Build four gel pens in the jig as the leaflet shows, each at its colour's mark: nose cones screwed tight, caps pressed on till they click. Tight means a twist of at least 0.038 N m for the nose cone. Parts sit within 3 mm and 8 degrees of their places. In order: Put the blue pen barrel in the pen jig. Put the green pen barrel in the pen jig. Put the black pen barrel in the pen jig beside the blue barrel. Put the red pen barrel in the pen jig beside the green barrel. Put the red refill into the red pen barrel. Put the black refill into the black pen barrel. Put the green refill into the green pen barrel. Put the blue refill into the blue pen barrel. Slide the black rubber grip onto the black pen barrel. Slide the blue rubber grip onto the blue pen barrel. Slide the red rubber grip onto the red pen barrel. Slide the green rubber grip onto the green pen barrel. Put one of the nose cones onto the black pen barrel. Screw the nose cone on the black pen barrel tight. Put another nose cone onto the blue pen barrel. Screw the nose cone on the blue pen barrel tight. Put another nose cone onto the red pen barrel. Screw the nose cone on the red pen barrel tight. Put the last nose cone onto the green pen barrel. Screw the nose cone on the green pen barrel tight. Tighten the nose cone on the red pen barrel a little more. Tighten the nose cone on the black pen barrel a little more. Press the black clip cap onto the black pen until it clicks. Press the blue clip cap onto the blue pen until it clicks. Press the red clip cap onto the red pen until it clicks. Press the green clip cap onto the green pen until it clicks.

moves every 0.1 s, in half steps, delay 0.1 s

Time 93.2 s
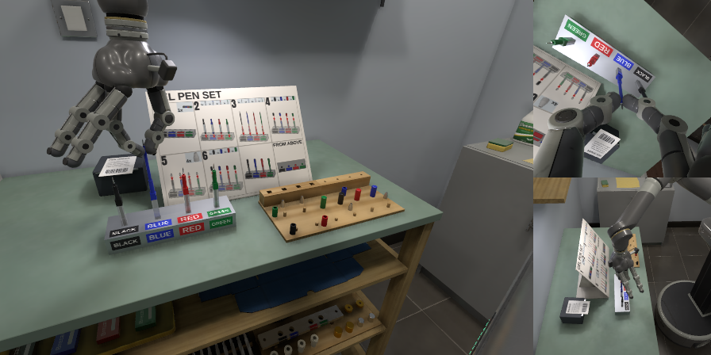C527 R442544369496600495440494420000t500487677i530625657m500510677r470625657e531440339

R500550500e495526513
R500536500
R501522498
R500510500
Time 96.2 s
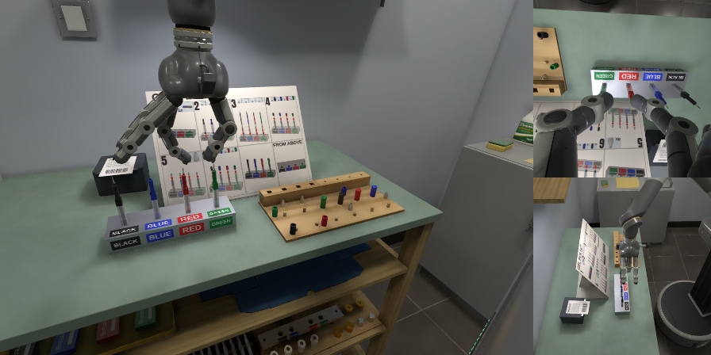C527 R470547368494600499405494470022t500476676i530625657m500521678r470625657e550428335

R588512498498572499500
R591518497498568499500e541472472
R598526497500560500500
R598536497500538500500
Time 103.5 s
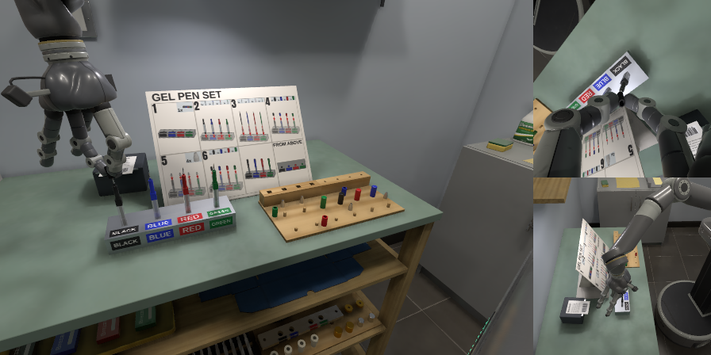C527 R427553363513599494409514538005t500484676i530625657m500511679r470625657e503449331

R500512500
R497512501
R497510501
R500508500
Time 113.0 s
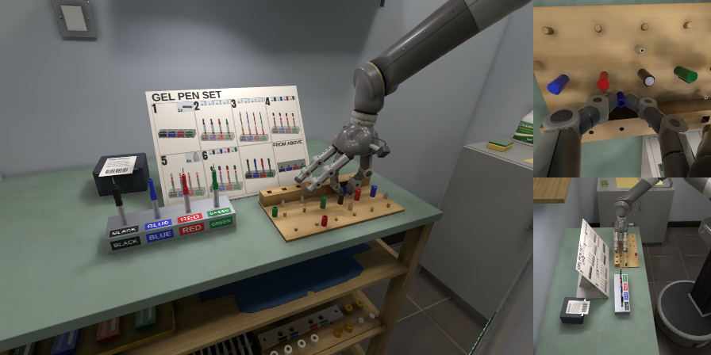C527 R555587409490599497405489472007t500482677i530625657m500512679r470625657e598460340

Rt500509497m500487494
Rt500509496m500487494
hold
hold
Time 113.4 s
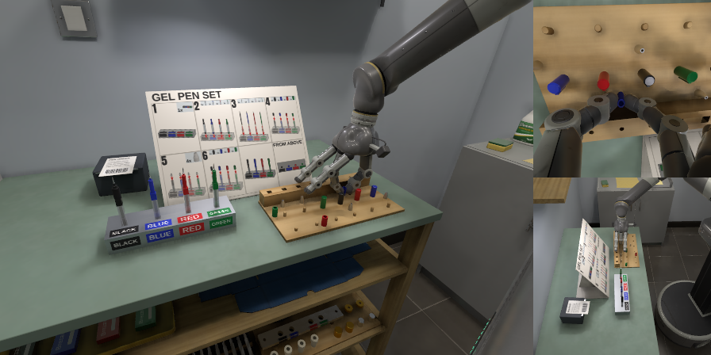C527 R555587409490599497405489472005t500483676i530625657m500511678r470625657e598460340

R500488500
R498474499
R489452496
R475438491501502498500
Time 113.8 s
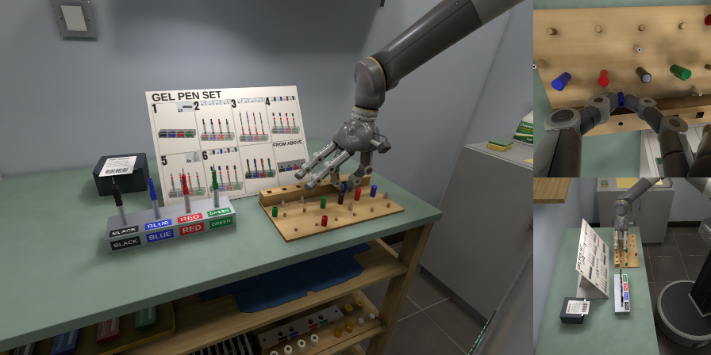C527 R554584409490599497405489472004t500484676i530625657m500511678r470625657e598459339

R454432484501508498500
R433434477500512496500e472446489
R421438473500512496500e461448492
R416446470500514496500e453450494
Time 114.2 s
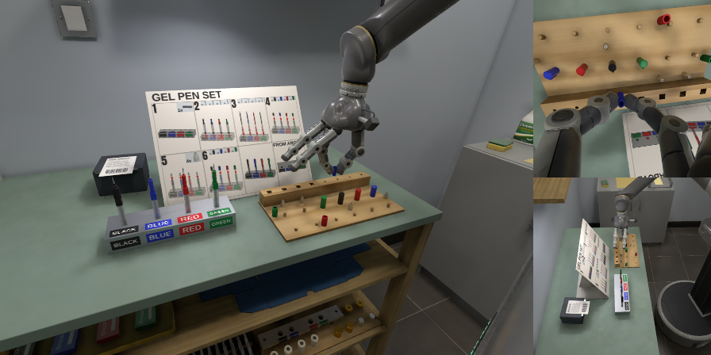C527 R543569405492600499403492478004t500484676i530625657m500511678r470625657e594447336

R413452468499516493500e445454497
R412456470499518493500
R409458470498520495500
R408462468499520493500
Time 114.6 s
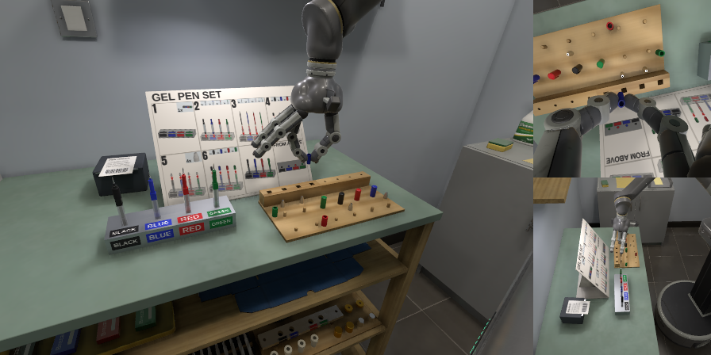C527 R524558398497600500400497491004t500484676i530625657m500511678r470625657e582436335

R406466467499520493500
R406468468499520493500e436482501
R406470468499520493500
R406472468499520493500
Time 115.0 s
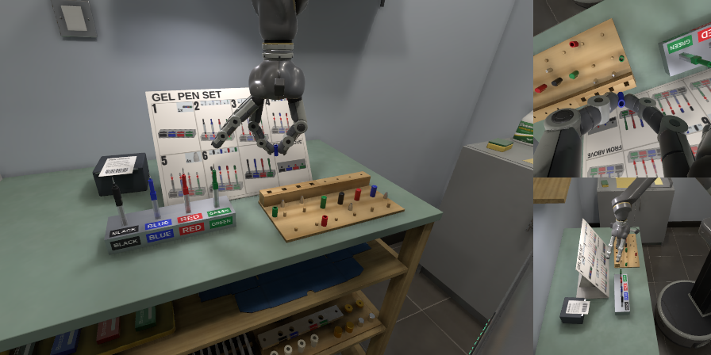C527 R506551392502600500400502505004t500484676i530625657m500511678r470625657e566430335

R405474466499520493500
R405478466498520495500
R404480467498518495500e431510505
R404482467498518495500e429516504
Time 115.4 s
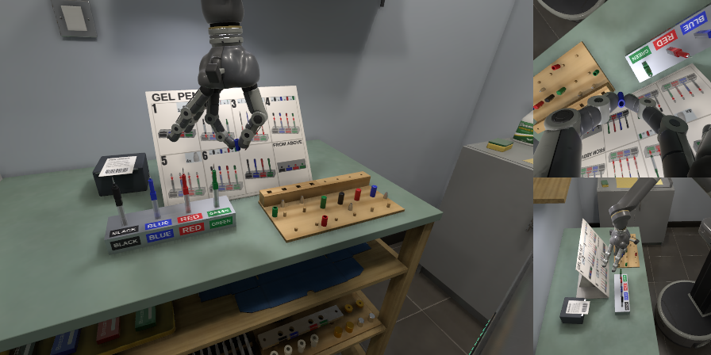C527 R482545383507600498403508523004t500484676i530625657m500511678r470625657e550428335

R402486466498516495500e424518501
R402492466498514495500e422522500
R402498466497514496500e422528500
R404506467499512497500e426532498
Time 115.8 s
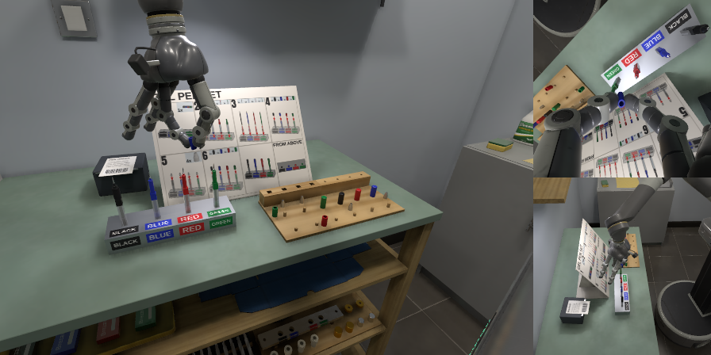C527 R460542376512599496407512534004t500484676i530625657m500511678r470625657e533432335

R416518470499506497500
R429530475500502500500
R458532486
R482526495
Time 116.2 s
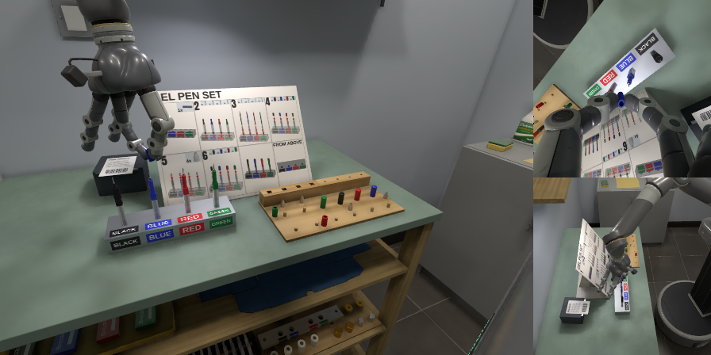C527 R443547369513599494409514539004t500484676i530625657m500511678r470625657e518440335

R496514498
R500504500
hold
hold
R499506502498500499500
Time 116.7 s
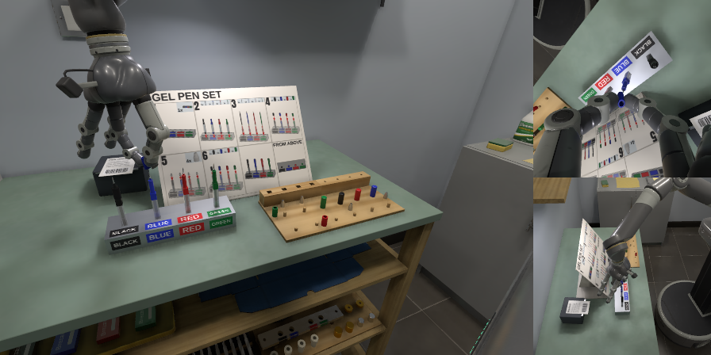C527 R442550369513599495409514539004t500484676i530625657m500511678r470625657e516443335

R498512504497500496500
R498516504
R497514501499500497500
R498512499499500497500
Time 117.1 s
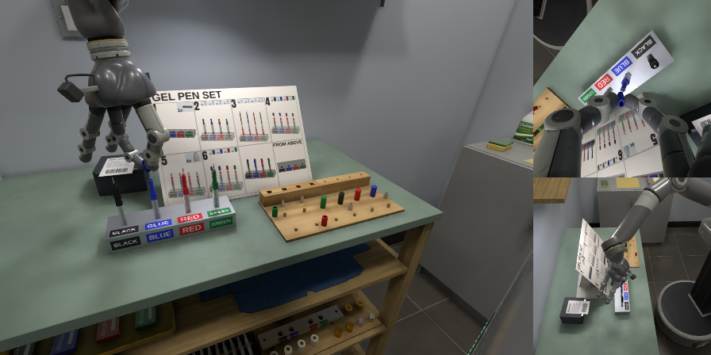C527 R441552369514599493409516539004t500484676i530625657m500511678r470625657e514445335

R498512499
R499512502
R499510502
R499508502t500500499m500498499
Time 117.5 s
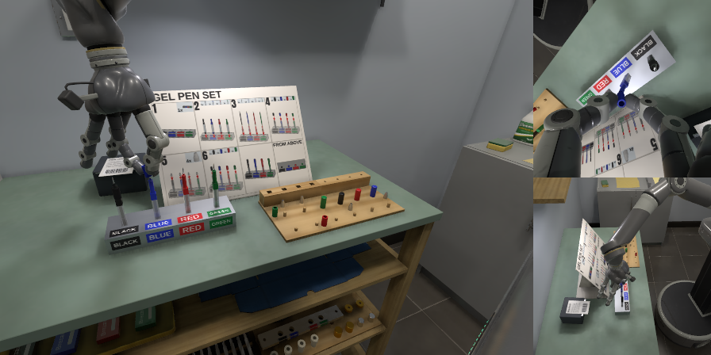C527 R441555369516598493409517538006t500483676i530625657m500512679r470625657e512447336

R500506500t500501499m500496499
R500504500m500493498
R503502499t500505498m500491497
R503502499t500506498m500489496
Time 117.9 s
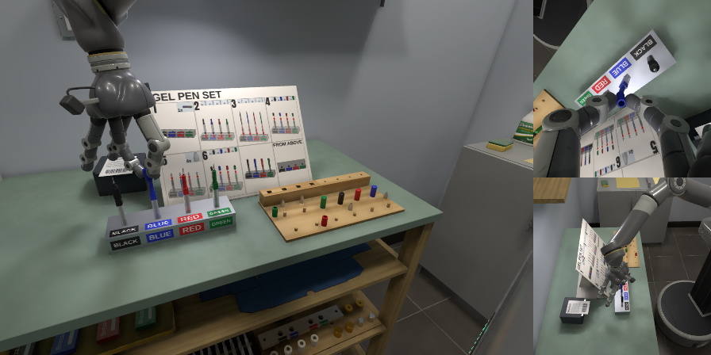C527 R441557370516599493409517538009t500481676i530625657m500513679r470625657e512448336

R503502499t500509497m500487495
R503502499
hold
hold
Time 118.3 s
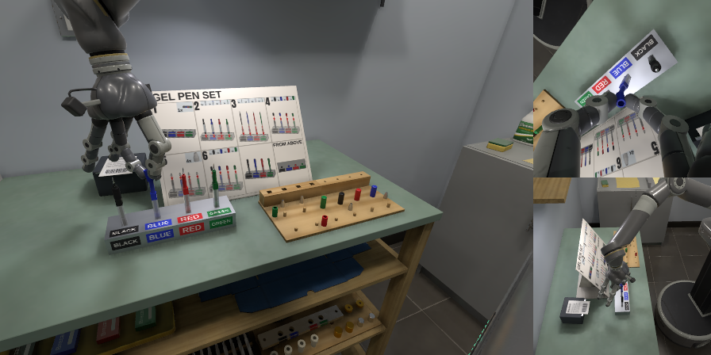C527 R441557369516599493409517538008t500481676i530625657m500512679r470625657e512448336

Rt500503500m500497499
Rt500505499m500495498
Rt500506498m500493497
Rt500508497m500491495
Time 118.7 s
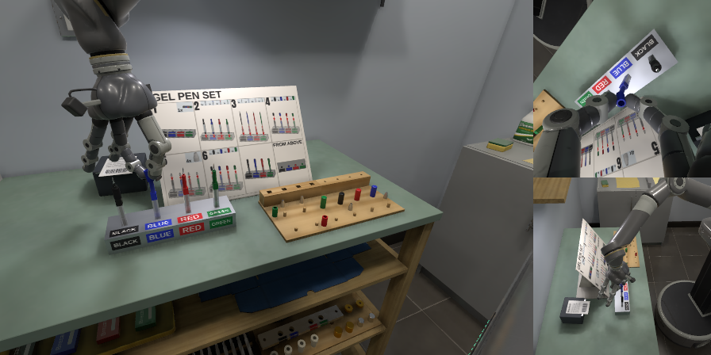C527 R441557369516599493409517539009t500481677i530625657m500513679r470625657e512448336

Rt500509496m500488494
R501500498501500503500t500510496m500486494
R504500497505500512500
R507500499509500521500e558470511
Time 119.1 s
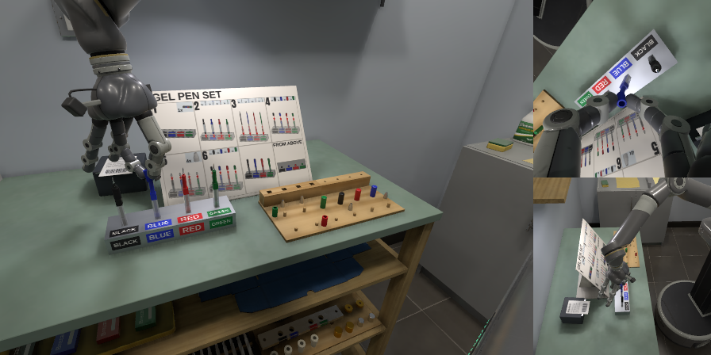C527 R441557369515599493409516539008t500483676i530625657m500513678r470625657e513447336

R508500498511500526500
R508504498511500526500
R505510496507500520500
R502516496505500512500
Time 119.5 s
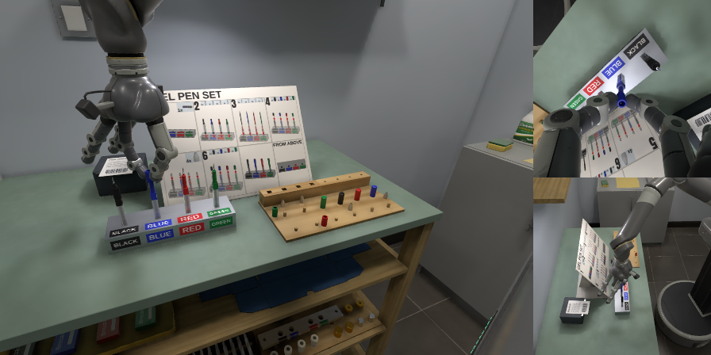C527 R443558369500600500408500539008t500483676i530625657m500513678r470625657e525441338

R501520498
R500520500
R500518500
R502512501
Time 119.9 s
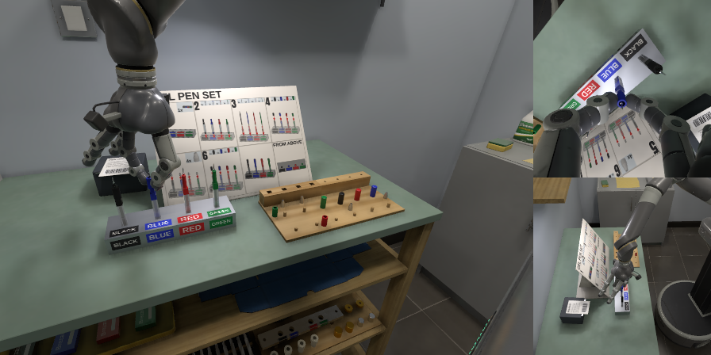C527 R443562369492600503408492539008t500483676i530625657m500513678r470625657e528441339

R502506501
hold
hold
hold
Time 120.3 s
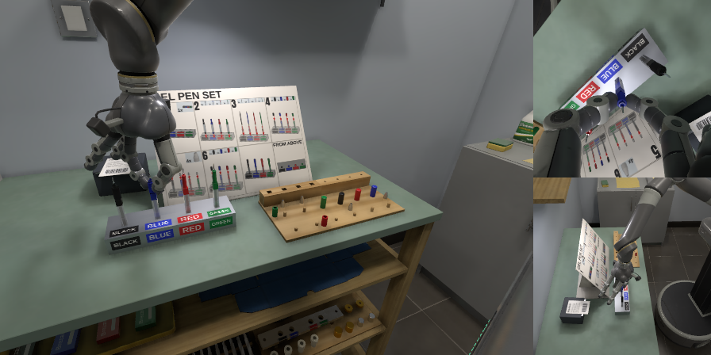C527 R443564369492600503408492539008t500483676i530625657m500513678r470625657e527442339

Rt500501500m500498500
Rt500499500m500499500
Rt500499500m500501500
Rt500498499m500502499
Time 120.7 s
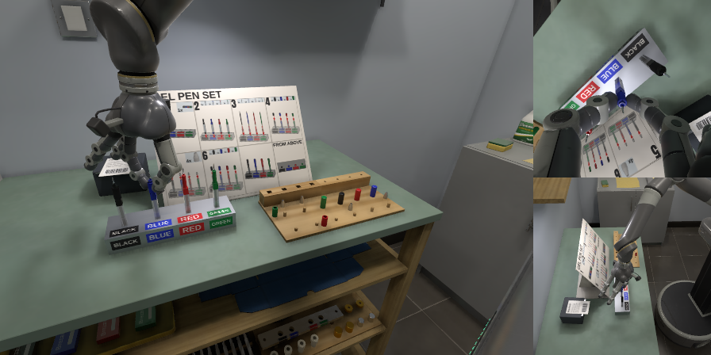C527 R443563369492600503408492539010t500482676i530625657m500515679r470625657e527442339

Rt500497499m500503499
R500498500t500494500m500507500
R500486500t500496500m500506500
R500472500
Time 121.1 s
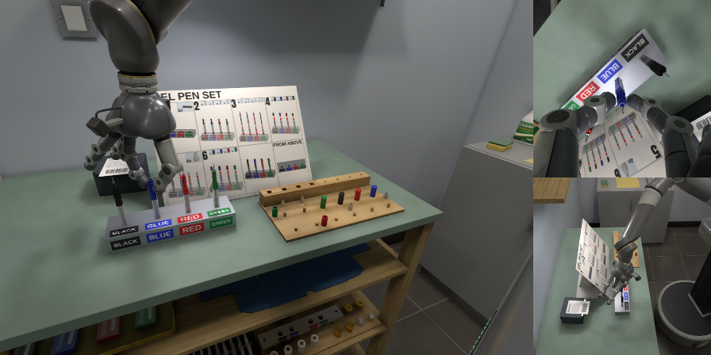C527 R443563369492600503408492539017t500478676i530625657m500518678r470625657e527442339

R500454500
R503444499e517474489
R518446501500498500500
R540458502498492499500
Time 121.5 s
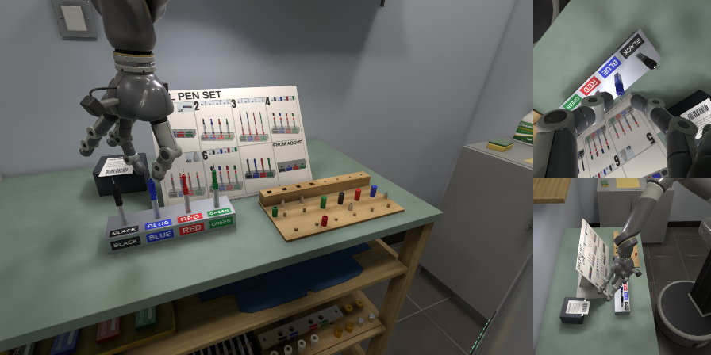C527 R443554369492600503408491539023t500476676i530625657m500522678r470625657e530437337

R568476505498482499500m500499500
R592494507498470499500
R604506507500460500500
R605514508500456500500e583494503
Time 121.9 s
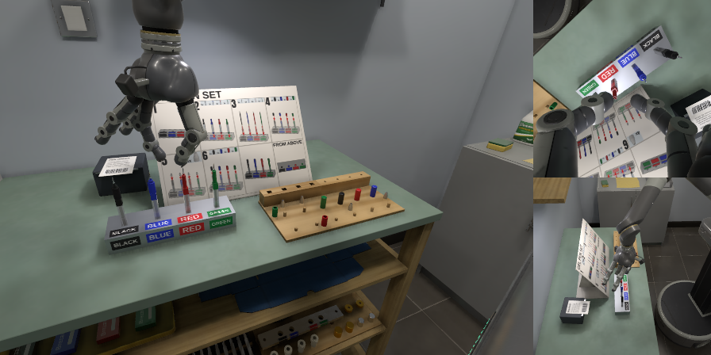C527 R457548370492600502404492526022t500476676i530625657m500522678r470625657e542430336

R604520507499450497500e580504503
R601524508499446497500e574508502
R601528508499444497500e572510501
R602530506499444497500
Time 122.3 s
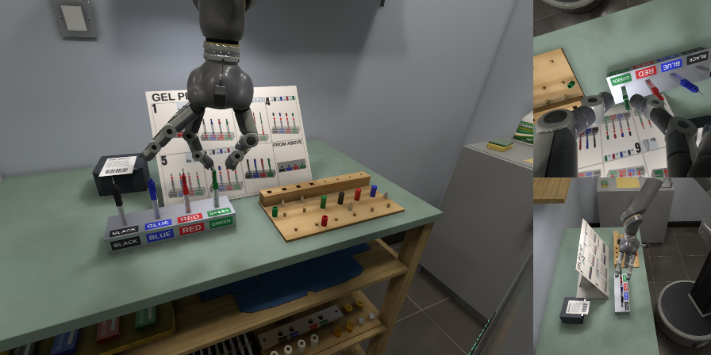C527 R480552371492600499401492488022t500476676i530625657m500521678r470625657e560430336

R599530507499444497500
R597532506499446497500
R597536506501448498500
R599538507501450498500e564520492
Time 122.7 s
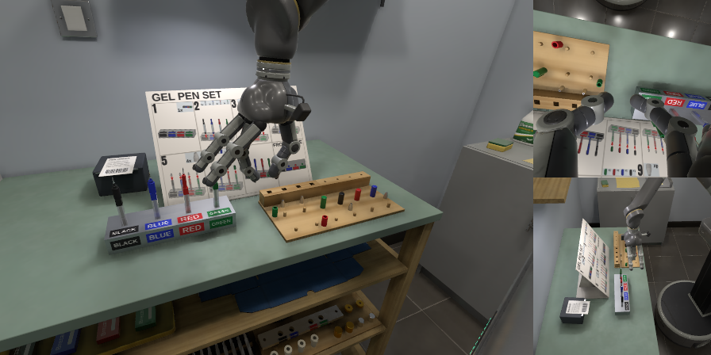C527 R502559373494600496415493447022t500476676i530625657m500521678r470625657e575432335

R597542506501456498500
R593546506500464500500
R581548506500474500500
R569548504501484498500
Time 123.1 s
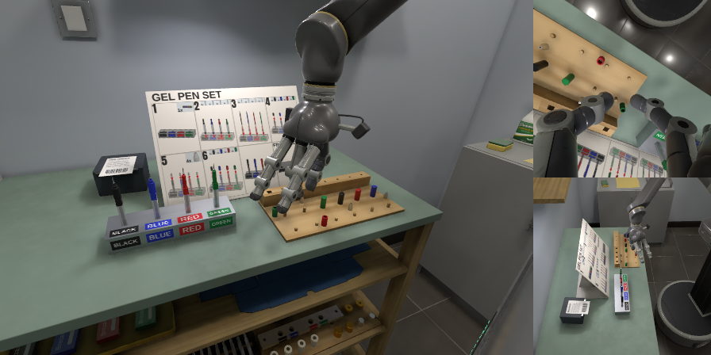C527 R522567374496600495436494423022t500476676i530625657m500521678r470625657e589437333

R546540503
R522528501
R506514501
hold
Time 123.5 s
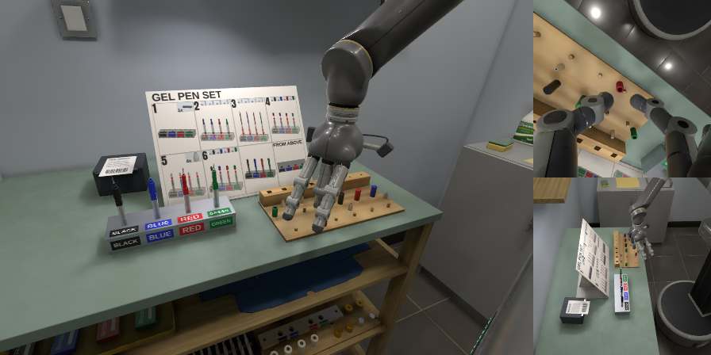C527 R535577375496600495444494417022t500476676i530625657m500521678r470625657e594441333

hold
hold
R498508499
R499516497
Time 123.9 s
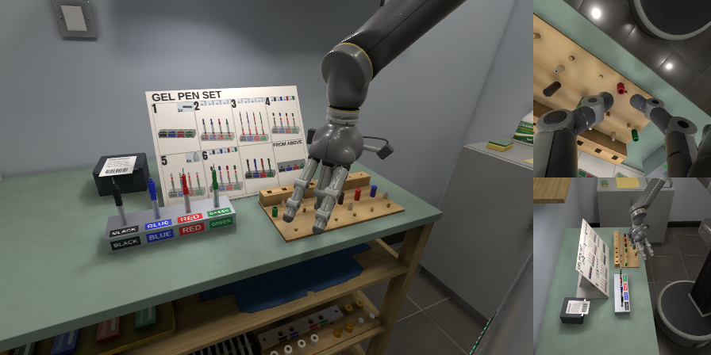C527 R535578375497600495444494417022t500476676i530625657m500521678r470625657e594441333

R499522497e504520509
R498526499e503524511
R500528500e498520512
R500524500
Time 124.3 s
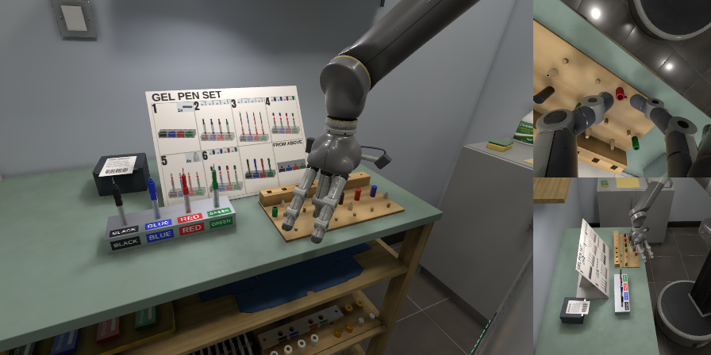C527 R535583375497600495444494417022t500476676i530625657m500521678r470625657e594445335

R500518500
R500512500
R500506500
hold
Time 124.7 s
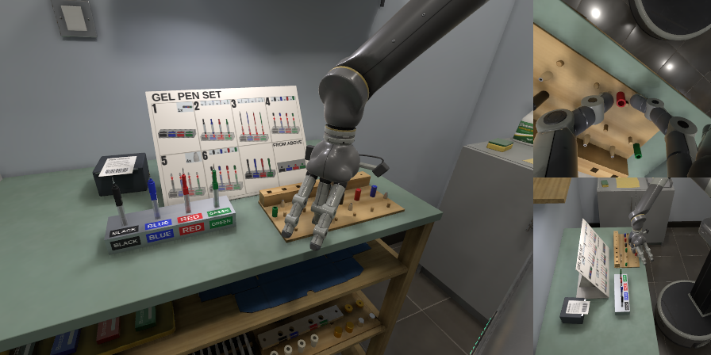C527 R535587375497600495444494417022t500476676i530625657m500521678r470625657e593448337

hold
Rt500507500m500490500
hold
Rm500491499
Rt500504500m500495499
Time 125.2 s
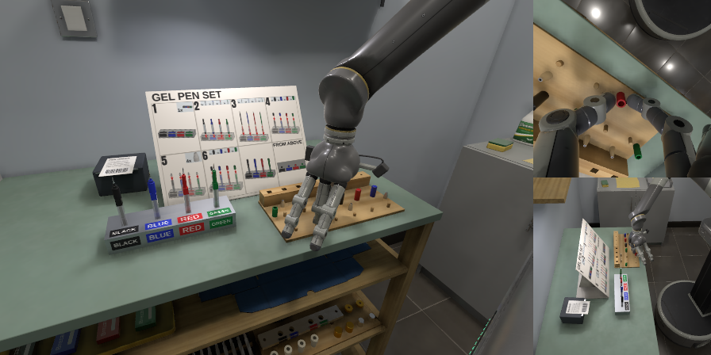C527 R535587375497600495444494417012t500480676i530625657m500515679r470625657e593448337

Rt500505499m500493498
Rt500507499m500490498
Rt500508499m500488497
Rt500508498m500486496
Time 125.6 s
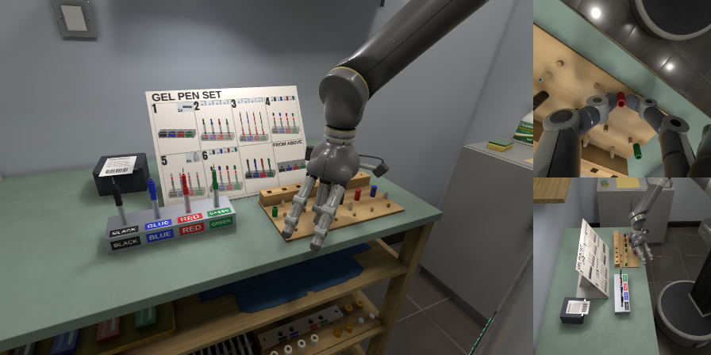C527 R535587375497600495444494417007t500482676i530625657m500513679r470625657e593448337

R500502500t500508497m500486494
Rt500508496m500487494
hold
hold
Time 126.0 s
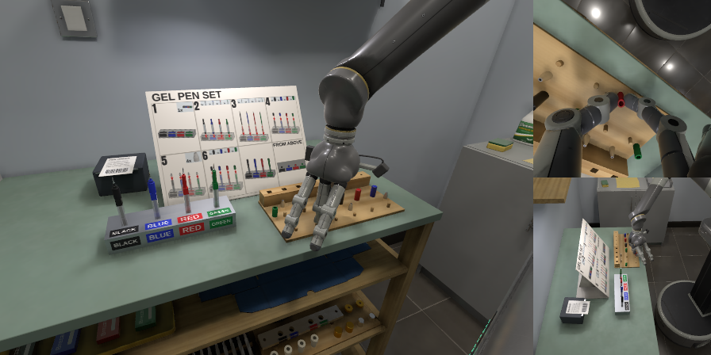C527 R535587375497600495444494417005t500483677i530625657m500511679r470625657e593448337

R500488500
R497474501
R482462499500498500500
R464454499
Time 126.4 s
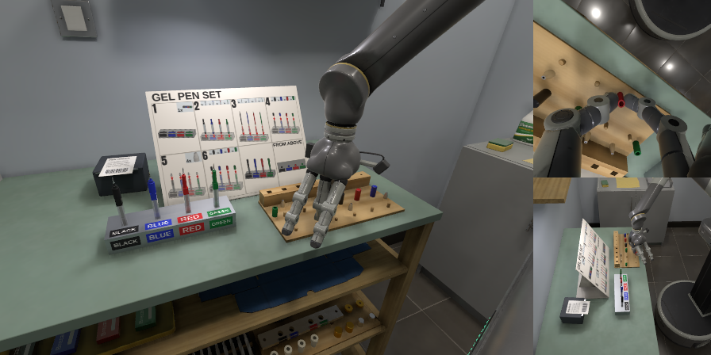C527 R535585375497600495444494417005t500484676i530625657m500511679r470625657e593446336

R441448499502498496500
R422444500505496496500e452470503
R412446497505494496500
R411450496506492497500
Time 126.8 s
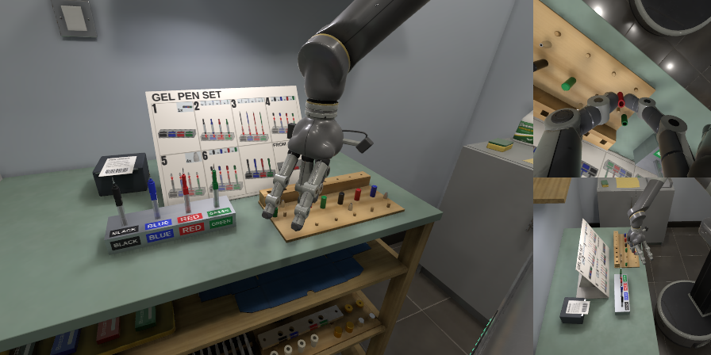C527 R522573375498600497446497416004t500484676i530625657m500511679r470625657e586439336

R409450500507490495500
R407452499507490495500
R405454498506492497500
R405456498508492498500e436490504
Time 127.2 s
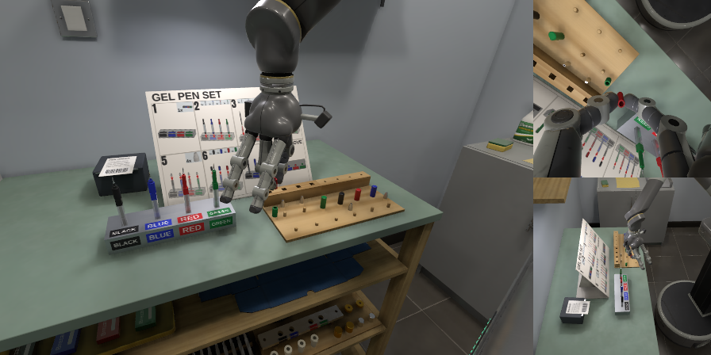C527 R502562374502600503452503412004t500484676i530625657m500511679r470625657e571433337

R405458498509492496500e435494503
R405462498509492496500
R403464497506492497500
R403468497505494498500
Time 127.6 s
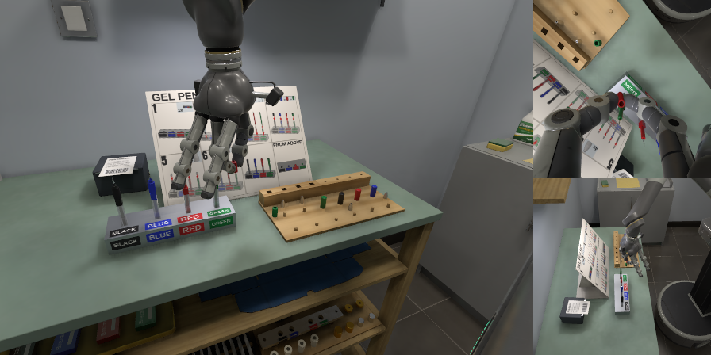C527 R481553374504599509457510410004t500484676i530625657m500511679r470625657e556431337

R407478499505496498500
R418490500503496499500
R445506500
R473514499e479518509
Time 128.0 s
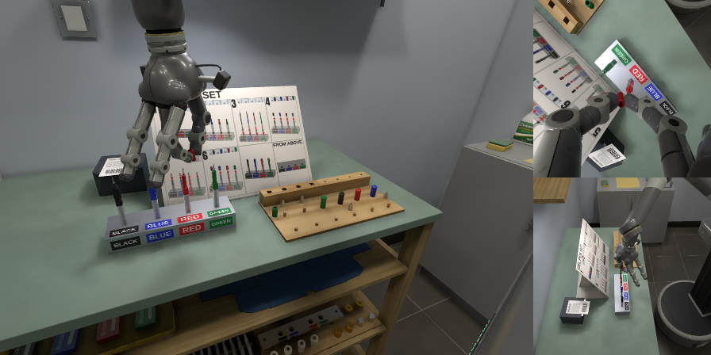C527 R461548373506599512461513409004t500484676i530625657m500511679r470625657e540433337

R491510500502500501500e493512508
hold
hold
hold
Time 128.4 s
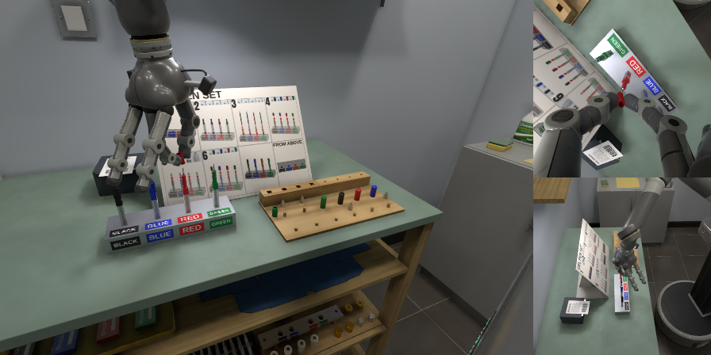C527 R457550373506599513461514409004t500484676i530625657m500511679r470625657e537436338

R501506498
R502512496
R501514498
R500514500
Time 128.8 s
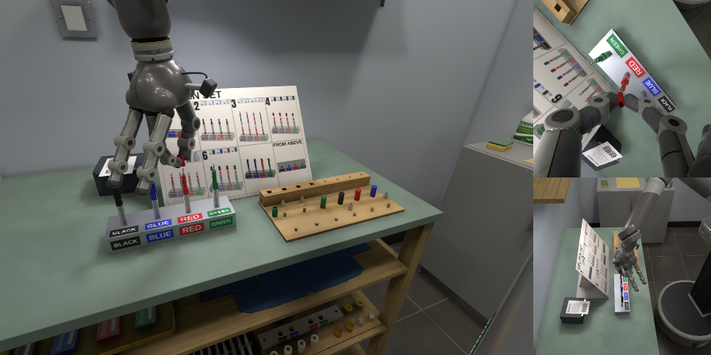C527 R457551373505599513461514409004t500484676i530625657m500511679r470625657e537436339

R500514500
R499512497
R499510497
R499510497
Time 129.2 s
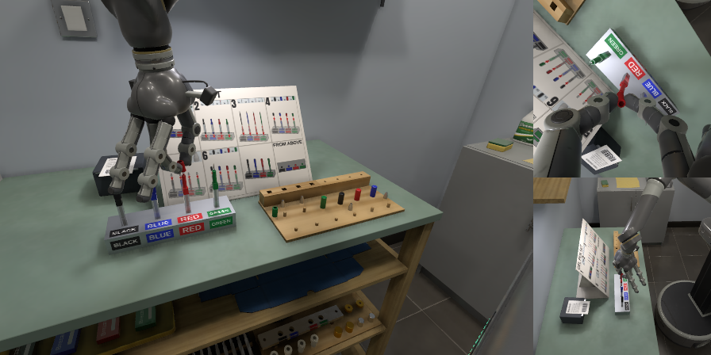C527 R457554373505599513461514409006t500483676i530625657m500512679r470625657e536438339

R501510498
R500508500
hold
R500502500
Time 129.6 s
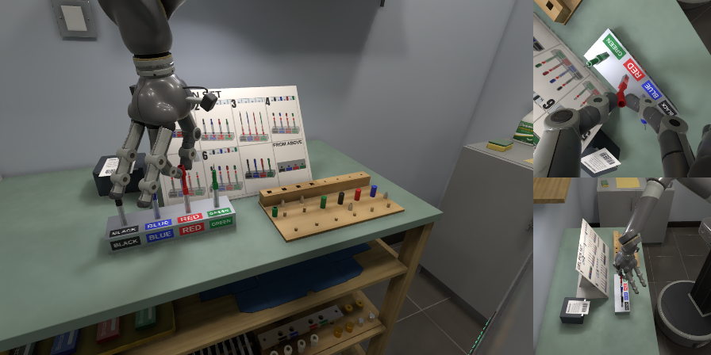C527 R457556373505599513461514409007t500483676i530625657m500513679r470625657e536439340

R501504503
hold
R501502503
hold
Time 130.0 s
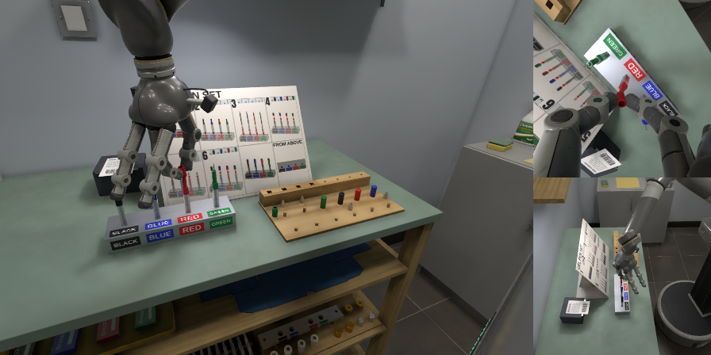C527 R457557373505599513461514409007t500482676i530625657m500513679r470625657e536439340

hold
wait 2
R501500503489500503500
R503500506477500508500
R506502510473500512500
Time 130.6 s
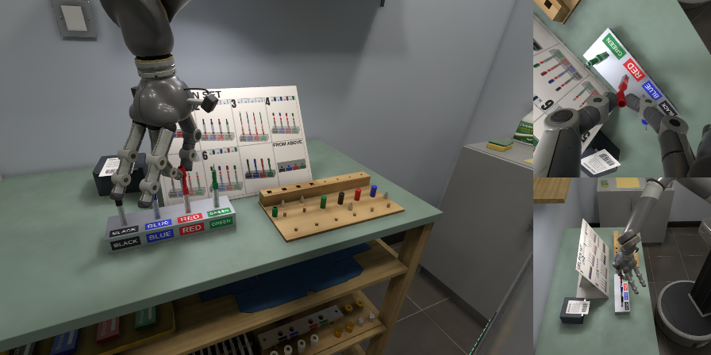C527 R457557373504599510461511408007t500482676i530625657m500513679r470625657e537440341

R504506509473500512500
R502510505482500508500
R501516503491500504500
R502520501496500503500
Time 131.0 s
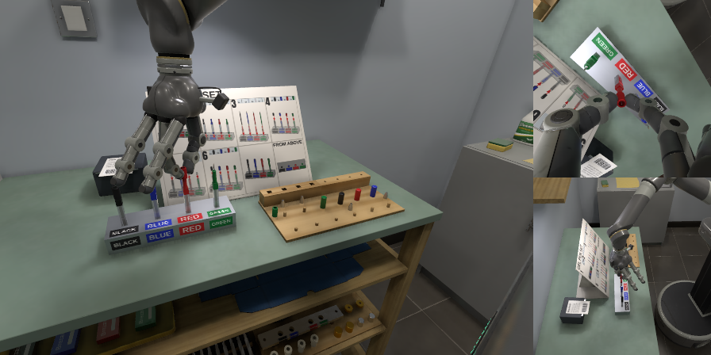C527 R458558374497600491461491408007t500482676i530625657m500513679r470625657e543448346

R502522501e504520509
R500518500
R498512499
hold
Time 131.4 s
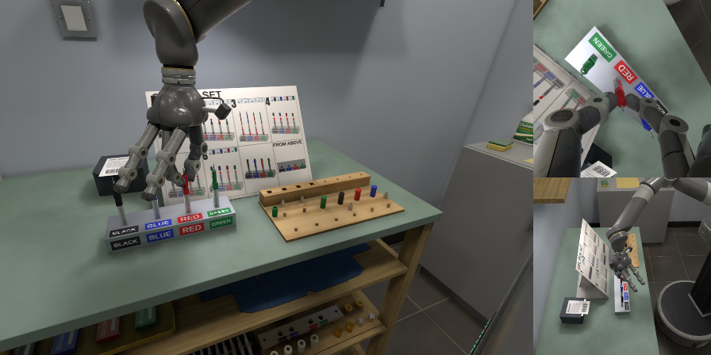C527 R458563375496599490461489408007t500482676i530625657m500513679r470625657e543452348

hold
R502500501
hold
hold
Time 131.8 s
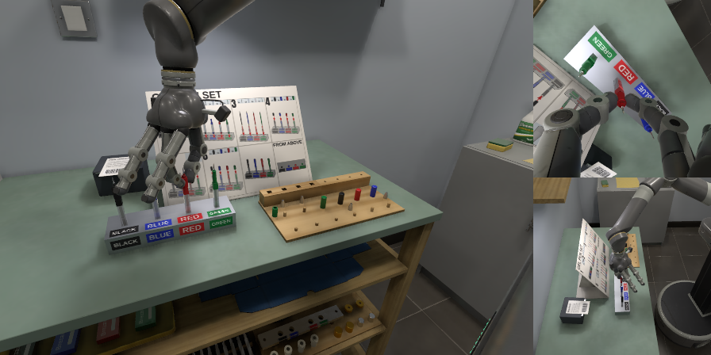C527 R458563375496599490461489408007t500482676i530625657m500513679r470625657e543452348

hold
Rt500501500m500499499
Rt500499500m500499500
Rt500498500m500501500
Rt500497500m500502500
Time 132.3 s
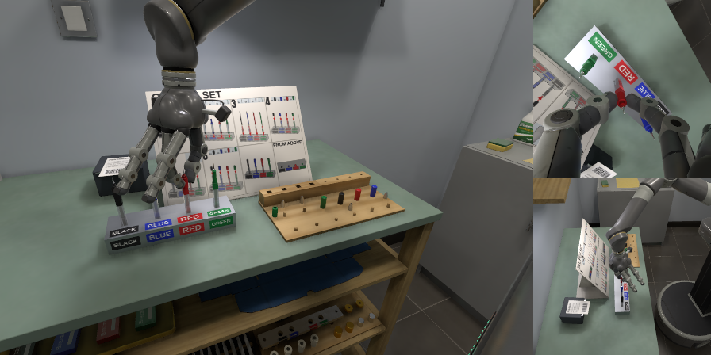C527 R458563375496599490461489408010t500482677i530625657m500515680r470625657e543452348

Rt500497500m500503500
R500498500t500493500m500509499
R500488500t500496500m500507499
R500472500t500498499m500504499
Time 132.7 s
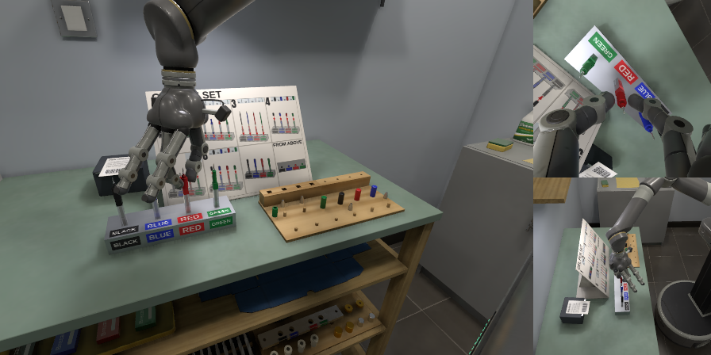C527 R458563375496599490461489408018t500478677i530625657m500518680r470625657e543452348

R500454500
R503442499
R517442502
R534450505m500499499
